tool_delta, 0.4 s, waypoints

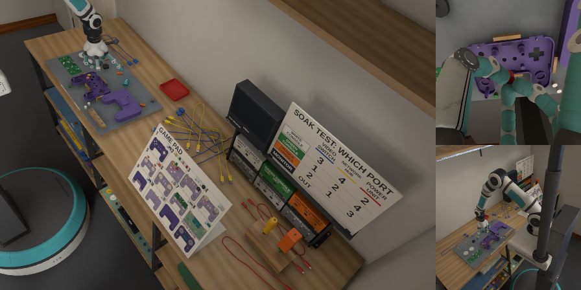R -402 1052 1237, 0 100 -1, -36 -1 -93, 9, tips 0 -12 132, 105 -34 136, 8 11 133, -7 10 133, -102 -33 138. Base. Camera 1983, 13 78 62, 99 -17 0

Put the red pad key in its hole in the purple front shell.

R454502554500500493491t500502499i501500498m498498498r502498498l499500499
